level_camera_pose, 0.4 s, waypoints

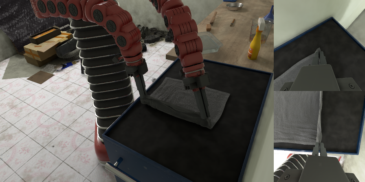R -27 500 623, 13 98 -14, -57 -4 -82, 4. L 179 501 485, 18 83 -53, -91 -7 -41, 4. Camera 1533, -6 61 79, 99 10 0
R493625406513598486443496418004 L545625371518583447409493459004

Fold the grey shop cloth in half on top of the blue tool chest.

R505616423511598482442492419005 L557616387503584446409480463005
